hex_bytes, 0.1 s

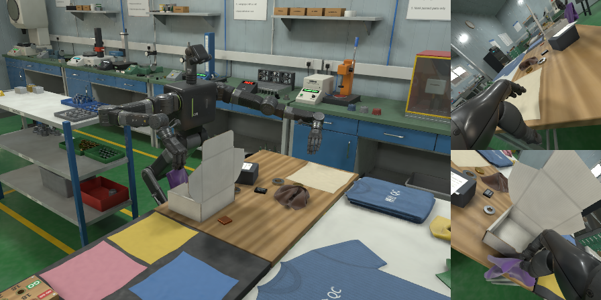R -203 686 1554, -1 100 0, 80 0 -60, 0, tips 12 36 125, 21 48 125, 5 53 126, -12 47 122, -28 48 109. L 483 779 1972, -12 94 -33, 28 35 89, 96, tips 15 10 123, 21 -102 126, 4 -103 125, -13 -104 122, -28 -102 103. Base. Camera 1659, 0 36 93, 100 -1 0

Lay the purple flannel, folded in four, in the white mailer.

7FC8677FD800800800FFF800800800800800800800800800800800800800800800800800800800800800000800800800800800800800800800800800800800800800800800800
